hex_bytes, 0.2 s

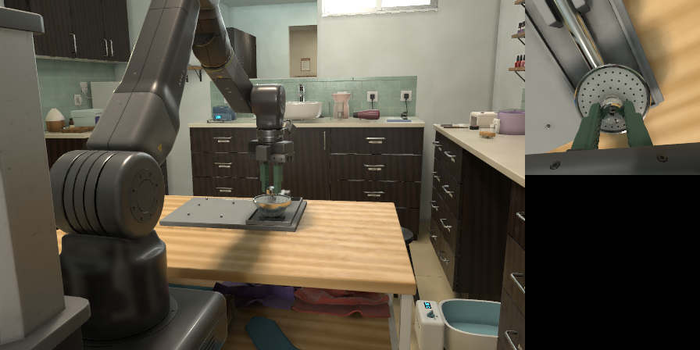R 17 264 1113, 0 100 0, 83 0 -56, 25. Base. Camera 360, 0 20 98, 100 2 0

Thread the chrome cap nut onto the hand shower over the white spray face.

7FB7FD834800800800FFF800800800
